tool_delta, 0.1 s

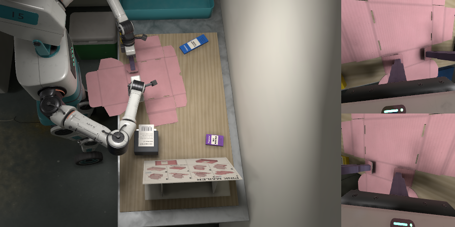R -118 1570 705, -7 93 35, 19 36 -91, 0. L -147 1570 845, 7 93 -36, 19 -36 -91, 0. Base. Camera 1616, 4 94 35, 100 -4 0

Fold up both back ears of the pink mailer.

R500501516502500500500 L500499516499500500500 B500500500
